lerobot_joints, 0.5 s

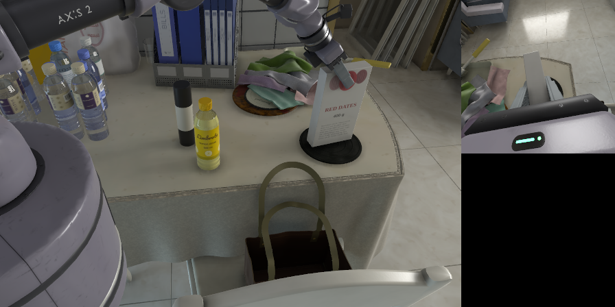R joints 11 75 42 -39 35 -143, 792 -214 995, 51 -36 -78, -57 -82 0, 36. Torso joints 255. Camera -29 -483 1450, 59 46 -66, 61 -79 0
{"j1.pos": 10.9, "j2.pos": 74.9, "j3.pos": 42.4, "j4.pos": -39.4, "j5.pos": 34.7, "j6.pos": -142.7, "grip.pos": 33, "t1.pos": 255.2}

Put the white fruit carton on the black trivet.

{"j1.pos": 11.0, "j2.pos": 76.5, "j3.pos": 41.6, "j4.pos": -39.9, "j5.pos": 33.8, "j6.pos": -141.7, "grip.pos": 60, "t1.pos": 255.3}
